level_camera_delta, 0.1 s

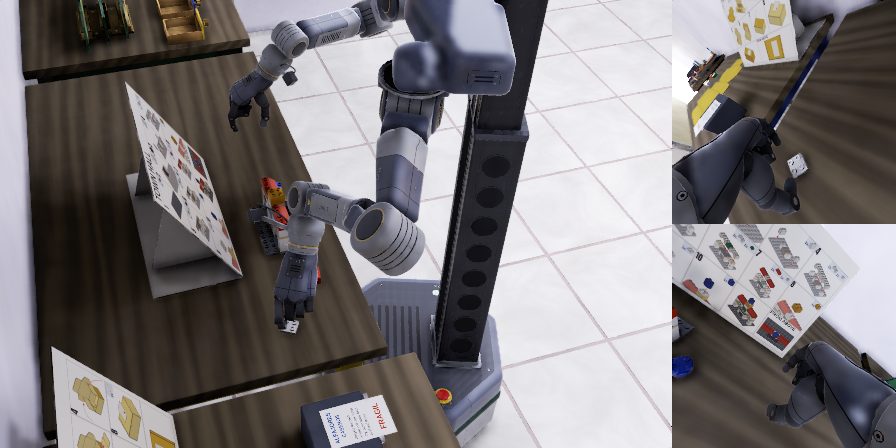R -198 1140 1550, 0 100 0, -95 0 -30, 35, tips 15 12 125, 15 81 125, 6 44 74, -9 40 65, -21 39 59. L -78 1198 1005, 0 100 1, 23 -1 97, 34, tips 15 -13 110, 15 -81 111, 6 -43 74, -10 -40 66, -21 -39 59. Base. Camera 1243, 1 69 73, 100 -1 0

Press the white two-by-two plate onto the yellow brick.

R500500500500500500501t500500500i500500500m500500500r500500500l500500500 L501514498499499500499t499500501i500500500m501500500r500500500l499500500 B500500500
